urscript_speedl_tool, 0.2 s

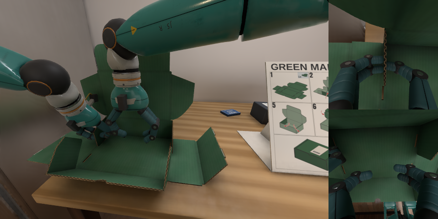R -84 199 272, 0 100 1, 99 0 -12, 47, tips 0 -31 131, 12 29 133, -12 38 135. L -220 246 341, 6 90 43, 99 0 -14, 0, tips 0 9 129, 12 -6 130, -12 -5 131. Base. Head 8 23. Camera 270, 0 39 92, 100 0 0

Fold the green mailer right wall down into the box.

speedl(in_tool([-0.060, 0.122, -0.168, -0.01, 0.16, -0.02]), a=5) # right
rq_move(170) # right
set_thumb([0.000, 0.004, -0.005]) # right
set_index([0.000, 0.000, -0.005]) # right
set_middle([0.000, -0.015, -0.008]) # right
speedl(in_tool([0.000, 0.000, 0.000, 0.00, 0.00, 0.00]), a=5) # left
rq_move(254) # left
set_thumb([0.000, 0.000, 0.000]) # left
set_index([0.000, 0.000, 0.000]) # left
set_middle([0.000, 0.000, 0.000]) # left
set_base([0.000, 0.000, 0.00])
set_head([0.00, 0.00])
